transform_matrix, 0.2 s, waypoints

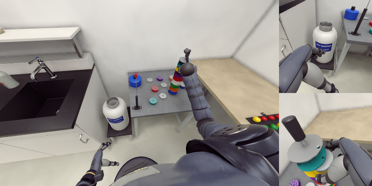R 545 -547 727, 72 -17 -67, -23 -97 0, 69, tips 14 4 125, 24 89 125, 6 89 125, -10 41 61, -22 40 55. L 262 80 509, 11 -63 -77, -98 -18 0, 96, tips 15 12 123, 21 -106 124, 4 -106 125, -13 -107 122, -28 -104 102. Base. Head -21 49. Camera 123 -28 1135, 61 -24 -75, -36 -93 0
right matrix: 0.651 -0.233 0.722 0.545 -0.159 -0.972 -0.171 -0.547 0.742 -0.003 -0.670 0.727; gripper: 0.069; thumb: 0.014 0.004 0.125; index: 0.024 0.089 0.125; middle: 0.006 0.089 0.125; ring: -0.010 0.041 0.061; little: -0.022 0.040 0.055
left matrix: 0.138 -0.984 0.114 0.262 -0.756 -0.179 -0.630 0.080 0.640 0.000 -0.768 0.509; gripper: 0.096; thumb: 0.015 0.012 0.123; index: 0.021 -0.106 0.124; middle: 0.004 -0.106 0.125; ring: -0.013 -0.107 0.122; little: -0.028 -0.104 0.102
base: 0.000 0.000 0.000
head: -0.368 0.853

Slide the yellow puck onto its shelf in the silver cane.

right matrix: 0.630 -0.242 0.738 0.536 -0.161 -0.970 -0.181 -0.545 0.759 -0.005 -0.651 0.727; gripper: 0.068; thumb: 0.015 0.006 0.125; index: 0.024 0.086 0.125; middle: 0.006 0.087 0.125; ring: -0.010 0.040 0.064; little: -0.021 0.040 0.058
left matrix: 0.138 -0.984 0.114 0.262 -0.756 -0.179 -0.630 0.081 0.641 0.000 -0.768 0.509
